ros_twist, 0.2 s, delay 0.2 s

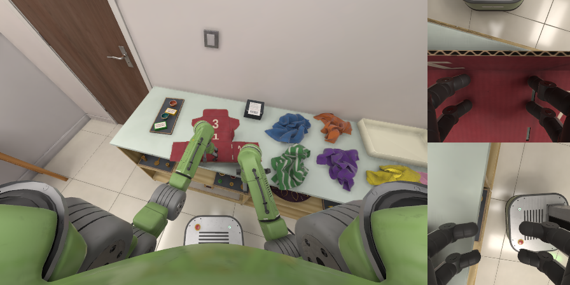R 321 -171 54, -6 -16 -99, -100 4 5, 44, tips 18 -30 131, 18 30 130, -18 30 130, -18 -30 131. L 481 43 16, 1 -1 -100, 2 100 -1, 70, tips 18 43 145, 18 -43 145, -18 -43 145, -18 44 145. Base. Head 0 57. Camera 98 -1 764, 54 0 -84, 0 -100 0

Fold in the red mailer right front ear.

right_twist: {linear: {x: 0.007, y: -0.001, z: -0.006}, angular: {x: 0.00, y: 0.00, z: 0.00}}
right_gripper: {position: 0.044}
right_thumb: {thumb_x: 0.000, thumb_y: 0.000, thumb_z: 0.000}
right_index: {index_x: 0.000, index_y: 0.000, index_z: 0.000}
right_middle: {middle_x: 0.000, middle_y: 0.000, middle_z: 0.000}
right_ring: {ring_x: 0.000, ring_y: 0.000, ring_z: 0.000}
left_twist: {linear: {x: 0.000, y: 0.000, z: 0.000}, angular: {x: 0.00, y: 0.00, z: 0.00}}
left_gripper: {position: 0.070}
left_thumb: {thumb_x: 0.000, thumb_y: 0.000, thumb_z: 0.000}
left_index: {index_x: 0.000, index_y: 0.000, index_z: 0.000}
left_middle: {middle_x: 0.000, middle_y: 0.000, middle_z: 0.000}
left_ring: {ring_x: 0.000, ring_y: -0.005, ring_z: 0.000}
cmd_vel: {linear: {x: 0.000, y: 0.000}, angular: {z: 0.00}}
head: {pan: 0.00, tilt: 0.00}
